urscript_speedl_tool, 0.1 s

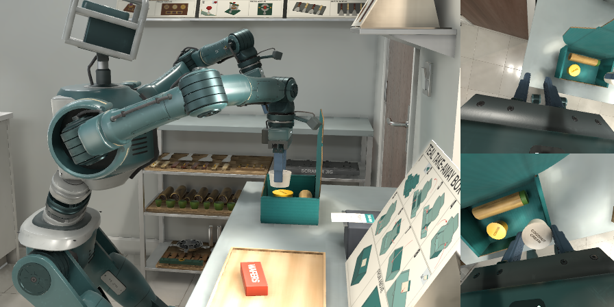R 124 359 1429, 0 100 -2, -20 -2 -98, 54. L 109 238 1742, 37 93 -5, -13 -1 -99, 28. Base. Camera 476, 0 21 98, 100 0 0

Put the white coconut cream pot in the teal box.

speedl(in_tool([0.004, -0.134, 0.008, -0.01, 0.02, -0.27]), a=5) # right
rq_move(136) # right
speedl(in_tool([0.000, 0.000, 0.000, 0.00, 0.00, 0.00]), a=5) # left
rq_move(190) # left
set_base([0.000, 0.000, 0.00])
